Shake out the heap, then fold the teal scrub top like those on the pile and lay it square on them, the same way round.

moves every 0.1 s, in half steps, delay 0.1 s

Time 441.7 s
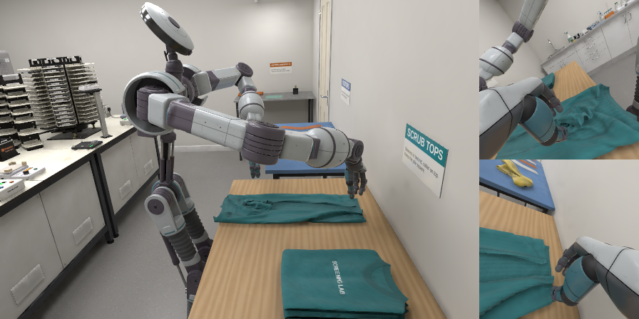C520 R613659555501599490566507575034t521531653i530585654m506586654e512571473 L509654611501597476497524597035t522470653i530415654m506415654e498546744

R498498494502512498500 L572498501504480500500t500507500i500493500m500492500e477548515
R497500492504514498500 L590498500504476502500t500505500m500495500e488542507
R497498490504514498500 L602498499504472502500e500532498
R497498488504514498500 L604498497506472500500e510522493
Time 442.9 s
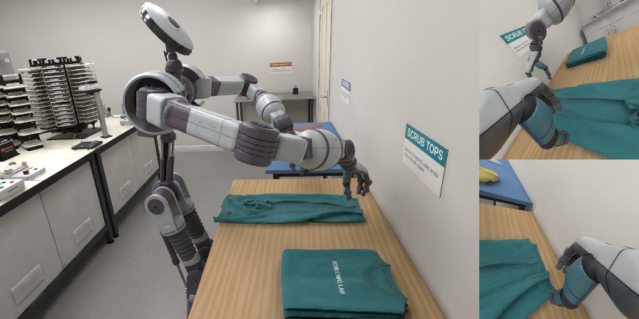C520 R612658551502600497586500551050t521523653i530593654m506593654e507570466 L566653610506599488446513583050t521477653i530407654m506407654e505561737

R508510497502518500500 L600518472504468502500
R508508497502518500500 L602516471504468502500
R508508497502518500500 L600516468506468502500
R506510496502518502500 L598518470506468502500e550526433
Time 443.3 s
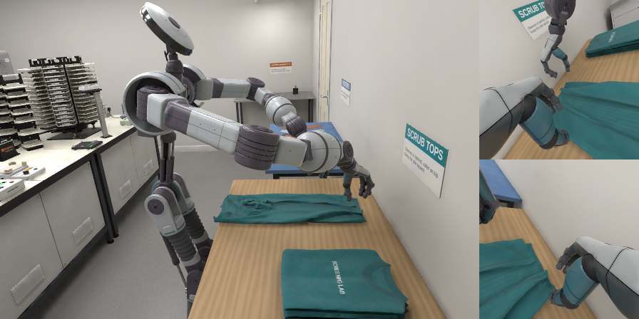C520 R613660550501600498592500540050t521523653i530593654m506593654e507572466 L586657606505600492429509570050t521477653i530407654m506407654e515567727

R506510498502518502500 L600516470506468500500e549522429
R508512499500516500500 L600518470504468500500e547520425
R510514499500516500500 L596524470504468502500
R510524499500518500500 L594532472504470502500
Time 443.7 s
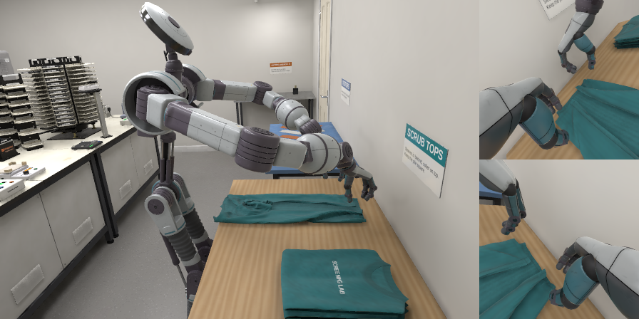C520 R615662550500600499596500529050t521523653i530593654m506593654e507574468 L605660600503600496415505552050t521477653i530407654m506407654e525571713

R514544497500522500500 L584550473504472502500
R520558497500522500500e512534529 L572564475504476502500e533538418
R520554497500518500500e512530529 L555562480504482502500
R518538497500514498500e509522523 L541544487502486500500
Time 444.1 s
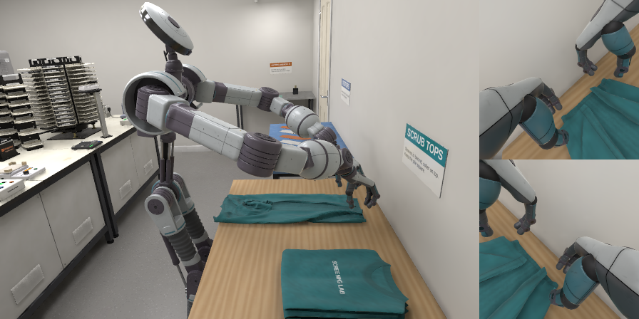C520 R618672549499600500599501515050t521523653i530593654m506593654e509580472 L621671596500600499407500536050t521477653i530407654m506407654e533578697

R508518499 L520524493
R500508502
hold
hold
